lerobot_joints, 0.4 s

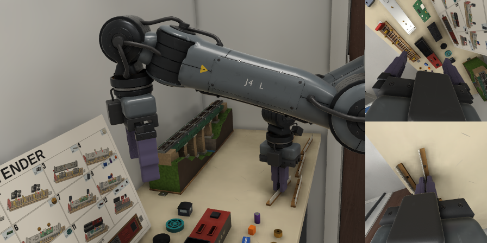R joints -14 11 -27 94 -11 -76 -31, 278 -120 25, 0 0 -100, 94 -33 0, 8. L joints 13 5 -5 101 15 -114 25, 489 262 265, 0 0 -100, 57 -82 0, 94. Torso joints 717. Base. Camera 237 782 516, 30 -90 -31, -95 -29 -9
{"right_j1.pos": -14.4, "right_j2.pos": 10.7, "right_j3.pos": -27.2, "right_j4.pos": 94.4, "right_j5.pos": -11.2, "right_j6.pos": -76.4, "right_j7.pos": -31.0, "right_grip.pos": 9, "left_j1.pos": 13.2, "left_j2.pos": 5.2, "left_j3.pos": -4.7, "left_j4.pos": 100.7, "left_j5.pos": 14.7, "left_j6.pos": -114.1, "left_j7.pos": 24.9, "left_grip.pos": 100, "t1.pos": 716.6, "forward.pos": 0.0, "left.pos": 0.0, "turn_left.pos": 0.0}

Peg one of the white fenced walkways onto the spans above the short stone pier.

{"right_j1.pos": -14.8, "right_j2.pos": 10.6, "right_j3.pos": -26.9, "right_j4.pos": 95.5, "right_j5.pos": -11.4, "right_j6.pos": -77.3, "right_j7.pos": -31.1, "right_grip.pos": 0, "left_j1.pos": 13.2, "left_j2.pos": 5.2, "left_j3.pos": -4.7, "left_j4.pos": 100.7, "left_j5.pos": 14.7, "left_j6.pos": -114.1, "left_j7.pos": 24.9, "left_grip.pos": 100, "t1.pos": 716.6, "forward.pos": 0.0, "left.pos": 0.0, "turn_left.pos": 0.0}
